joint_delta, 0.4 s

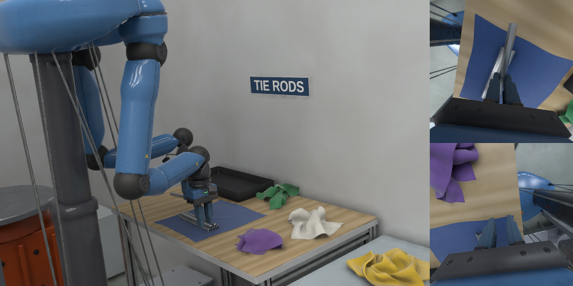R joints -20 -27 121 0 -94 -69, 260 -152 932, 0 0 -100, -100 2 0, 25. L joints -34 -7 111 0 -103 -46, 337 47 958, 0 1 -100, 98 18 0, 12. Torso joints 845. Base. Camera -632 -1452 1544, 58 78 -22, 79 -61 -9

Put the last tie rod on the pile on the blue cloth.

R499500500500500501500 L450528428504545461488 B500500500
